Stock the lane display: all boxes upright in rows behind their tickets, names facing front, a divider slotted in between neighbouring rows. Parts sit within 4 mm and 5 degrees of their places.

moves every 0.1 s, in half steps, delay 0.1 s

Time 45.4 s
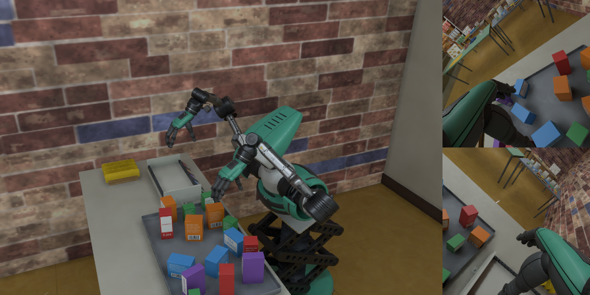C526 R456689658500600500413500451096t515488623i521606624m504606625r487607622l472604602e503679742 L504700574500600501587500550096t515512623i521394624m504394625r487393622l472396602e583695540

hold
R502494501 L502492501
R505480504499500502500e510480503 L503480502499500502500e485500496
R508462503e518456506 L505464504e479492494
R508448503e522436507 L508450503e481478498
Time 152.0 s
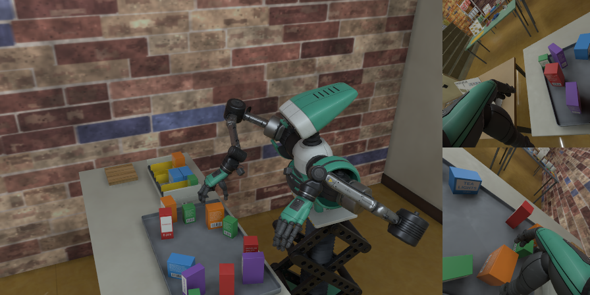C526 R491734612500600500404500473083t515498624i523596626m507596625r490540566l478540559e515670703 L551702511500600500575500567096t515512623i521394624m504394625r487393622l472396602e643691506

R500500500
hold
hold
R501520498
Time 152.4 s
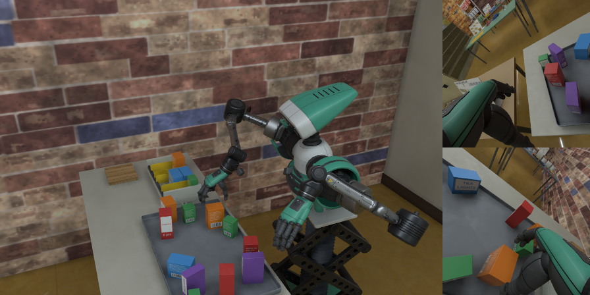C526 R490734612500600500403500474083t515498624i523596626m507596625r490540566l478540559e515670703 L551702510500600500575500567096t515512623i521394624m504394625r487393622l472396602e643691506

R501538498
R501548498
R501542498
R502526501
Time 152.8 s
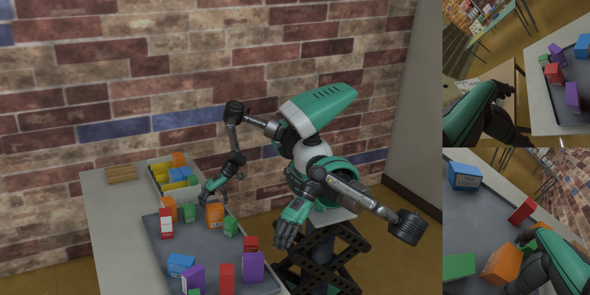C526 R491741611500600500403500474083t515498624i523596626m507596625r490540566l478540559e513674701 L551702511500600500575500567096t515512623i521394624m504394625r487393622l472396602e643691506

hold
hold
hold
Rt500502500i500498500m500497500
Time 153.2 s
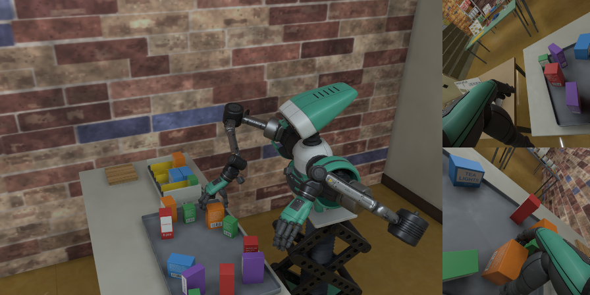C526 R491744611500600500403500474083t515498624i523596626m507596625r490540566l478540559e513674701 L551702511500600500575500567096t515512623i521394624m504394625r487393622l472396602e643691506

Rt500504500i500496500m500495500
Rt500504500i500496500
Rt500504500i500496500m500495500
Rt500504500i500496500m500495500
Rt500504500i500496500m500495500
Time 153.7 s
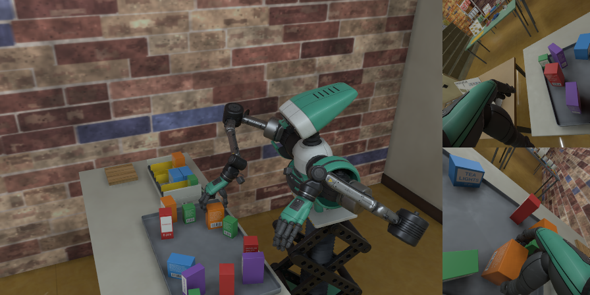C526 R491744611500600500403500474073t515503625i523591626m506590625r490540566l478540559e513674701 L551702511500600500575500567096t515512623i521394624m504394625r487393622l472396602e643691506

Rt500504500i500496500m500495500
Rt500499500i500496500m500500499
Rt500502500i500499500m500499500
Rt500510500i500497500m500496499r500500499l501500499
Rt501518500i500494500m500492499r500500497l501500497
Rt501519499i500493500m500491499
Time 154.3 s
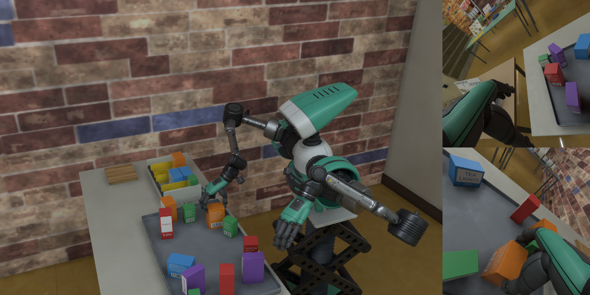C526 R491744611500600500403500474067t515505624i524587625m507587625r490540564l479540558e513674701 L551702511500600500575500567096t515512623i521394624m504394625r487393622l472396602e643691506

R500496500t501519499i499491500m500490499r500500497
R496476505500502500500t501518499r500500497l500500498e505486506
R490450513500506500500l500500498e514474515
R480422533500514500500r500500497l500500498e523468530
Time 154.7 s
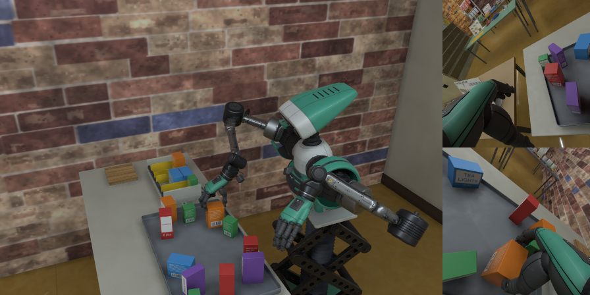C526 R490741612500600500403500475066t515506625i523587625m507587625r490540561l479540555e513673702 L551702511500600500575500567096t515512623i521394624m504394625r487393622l472396602e643692506

R468404551500522500500l500501498e530468543
R457402570500528500500r500501497l500501498e535472547
R447410583500534500500e537478548
R437428596500540500500i500491500l500501498
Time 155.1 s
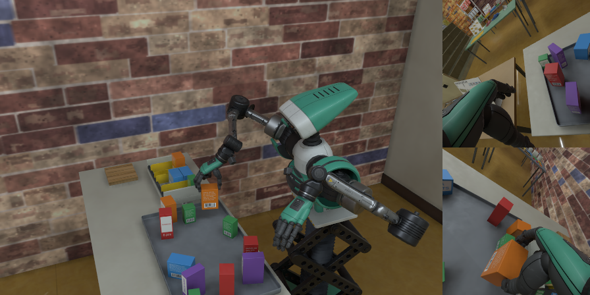C526 R482720626500600499400500494066t515506625i523587625m507587625r490541558l479541553e521666712 L552702511500600500575500567096t515512623i521394624m504394625r487393622l472396602e643691506

R433448605500544500500r499501499
R431462611503546500500
R430470615503546500500e524502531
R427478616502548501500m499490499r500501499
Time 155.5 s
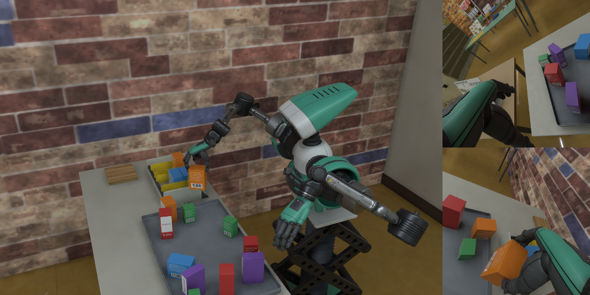C526 R470712645501600499402501521066t515506625i524587625m507587625r490542557l478541551e526667719 L551702511500600500575500567096t515512623i521394624m504394625r487393622l472396602e643692506

R427482616502548501500
R427486616502548501500
R427486616502548501500e504504505
R427486616502548501500e498496496
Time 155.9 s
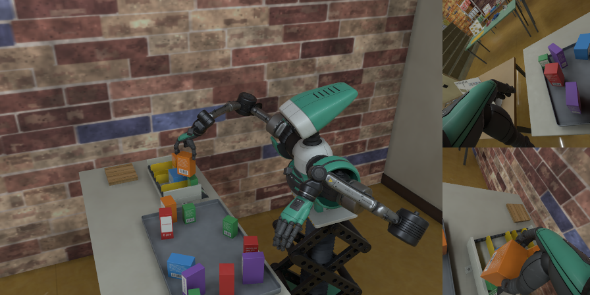C526 R454708671501600499417501556066t515506625i524587625m506587625r490542556l478542551e529669724 L551702511500600500575500567096t515512623i521394624m504394625r487393622l472396602e643691506

R427486616502548501500e491494488
R427488616502548501500
R427494616503548502500
R430504612503546502500
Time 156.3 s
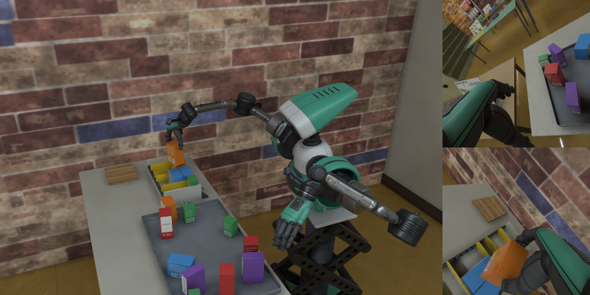C526 R442706692501600499437502577066t515506625i524587625m506587625r490542556l478542551e528668722 L552702511500600500575500567096t515512623i521394624m504394625r487393622l472396602e643692506

R434512603503544502500
R448514581502534501500
R463510555502524501500e474502465
R481504528503512502500e486496479
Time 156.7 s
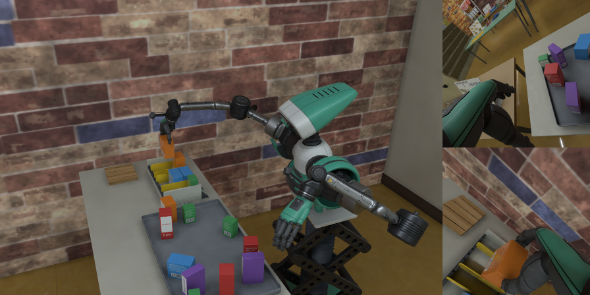C526 R430709712501600498461502592066t515506625i524587625m506587625r490542556l478542551e521670714 L551702511500600500575500567096t515512623i521394624m504394625r487393622l472396602e643692506

hold
hold
hold
hold
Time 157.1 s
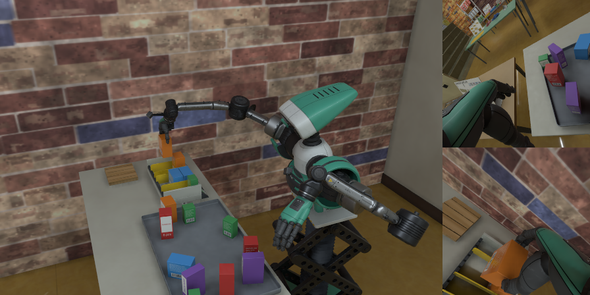C526 R429709713500600500463500593066t515506625i524587625m506587625r490542556l478542551e520670713 L552702511500600500575500567096t515512623i521394624m504394625r487393622l472396602e643692506

hold
R500500500
R500500500
hold
R500500500
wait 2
R502508497500498500500
R506518495
